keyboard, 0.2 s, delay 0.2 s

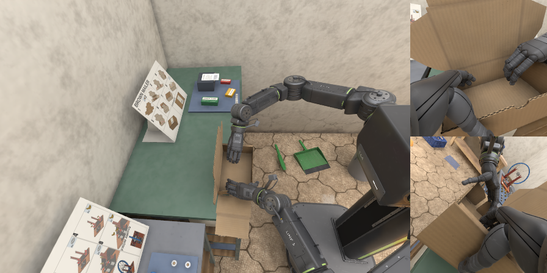R 66 759 543, -14 99 1, -17 -2 -98, 67, tips 14 -5 104, 18 75 105, 3 74 105, -11 75 102, -22 74 92. L 81 774 417, 2 68 73, 100 5 -8, 81, tips 13 21 98, 18 -99 98, 3 -100 100, -12 -106 93, -27 -99 77. Base. Camera 844, -7 75 66, 100 10 0

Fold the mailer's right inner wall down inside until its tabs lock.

R> a1 f18 x13 thumb -1 2 0 L> thumb 0 0 -1 ring 1 3 2
